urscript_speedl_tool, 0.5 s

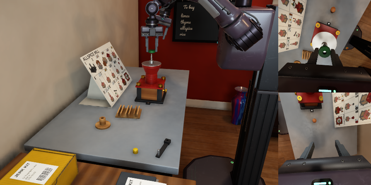R 121 251 1485, -28 95 -14, -94 -24 25, 64. L 65 274 1205, 0 100 0, 100 0 3, 37. Base. Camera 553, 0 40 92, 100 1 0

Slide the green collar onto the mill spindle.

speedl(in_tool([0.000, 0.000, 0.000, 0.00, 0.00, 0.00]), a=5) # right
rq_move(106) # right
speedl(in_tool([-0.002, -0.002, 0.002, 0.00, 0.00, 0.00]), a=5) # left
rq_move(193) # left
set_base([0.000, 0.000, 0.000])
